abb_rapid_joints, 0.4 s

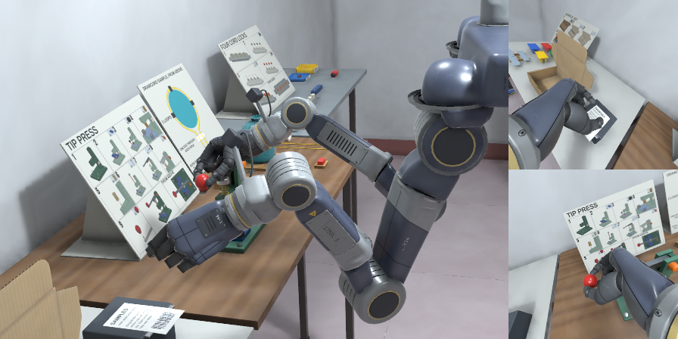R joints -62 46 52 96 -21 -64 44, 593 55 188, 36 69 -63, 89 -46 0, 15, tips 16 25 124, 15 65 125, 7 45 63, -10 43 56, -22 42 51. L joints 14 27 30 120 12 -88 42, 491 412 211, 72 -33 -61, -42 -91 0, 19, tips 15 -23 125, 15 -71 125, 6 -44 74, -10 -40 66, -22 -39 60. Torso joints 535. Base. Camera -61 1361 714, 36 -87 -33, -93 -36 -6
T_ROB_R: MoveAbsJ [-62.4,46.3,51.7,95.8,-20.6,-64.3,43.6], vmax, fine, tool0;
T_ROB_R: g_MoveTo 15.3;
T_ROB_R: Set_thumb [15.6,24.7,123.8];
T_ROB_R: Set_index [14.9,65.0,125.4];
T_ROB_R: Set_middle [6.7,45.1,62.5];
T_ROB_R: Set_ring [-9.9,42.7,55.6];
T_ROB_R: Set_little [-21.7,41.9,51.0];
T_ROB_L: MoveAbsJ [14.0,27.3,30.0,119.6,12.1,-88.0,41.5], vmax, fine, tool0;
T_ROB_L: g_MoveTo 19.4;
T_ROB_L: Set_thumb [15.4,-23.0,124.6];
T_ROB_L: Set_index [14.9,-71.0,125.4];
T_ROB_L: Set_middle [6.5,-43.7,74.1];
T_ROB_L: Set_ring [-10.2,-40.5,66.1];
T_ROB_L: Set_little [-21.6,-38.8,59.6];
Set_torso [535.0];
Set_base [0.0,0.0,0.0];

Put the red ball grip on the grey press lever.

T_ROB_R: MoveAbsJ [-62.5,46.2,51.7,95.8,-20.6,-64.2,43.8], vmax, fine, tool0;
T_ROB_R: g_MoveTo 17.8;
T_ROB_R: Set_thumb [15.5,22.2,123.9];
T_ROB_R: Set_index [14.9,67.9,125.5];
T_ROB_R: Set_ring [-10.0,43.0,55.2];
T_ROB_R: Set_little [-21.1,41.1,51.8];
T_ROB_L: g_MoveTo 18.9;
T_ROB_L: Set_thumb [15.2,-23.1,124.6];
T_ROB_L: Set_index [14.8,-70.3,125.2];
T_ROB_L: Set_middle [6.4,-43.9,74.4];
T_ROB_L: Set_ring [-10.2,-40.5,66.3];
T_ROB_L: Set_little [-21.3,-38.7,59.6];
